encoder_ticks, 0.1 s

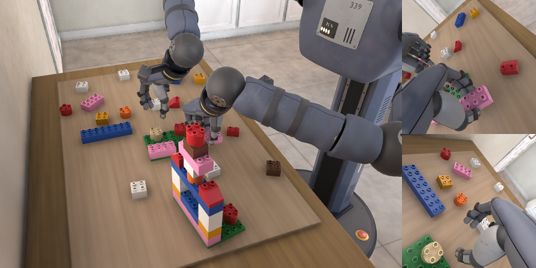R joints 103 24 -119 94 80 -98 149, 549 -202 68, 1 -1 -100, 15 -99 1, 44, tips 15 17 124, 24 76 125, 6 76 126, -10 40 66, -22 39 59. L joints 65 18 -66 85 90 -76 -44, 497 -41 60, -1 0 -100, 22 98 0, 25, tips 16 -28 124, 24 -68 125, 7 -68 125, -10 -41 57, -21 -41 52. Torso joints 623. Base. Camera 902 474 576, -47 -63 -62, -81 59 1
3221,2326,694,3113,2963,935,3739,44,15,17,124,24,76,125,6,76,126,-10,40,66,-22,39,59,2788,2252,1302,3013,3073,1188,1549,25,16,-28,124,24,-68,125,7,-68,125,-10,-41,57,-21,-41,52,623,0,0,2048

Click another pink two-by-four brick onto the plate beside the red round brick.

3239,2381,678,3199,2906,972,3681,44,14,17,124,24,76,125,6,75,126,-10,41,65,-22,39,59,2814,2171,1299,2879,3089,1165,1449,10,19,-63,108,22,-50,119,6,-50,117,-11,-42,57,-21,-42,51,623,0,0,2048
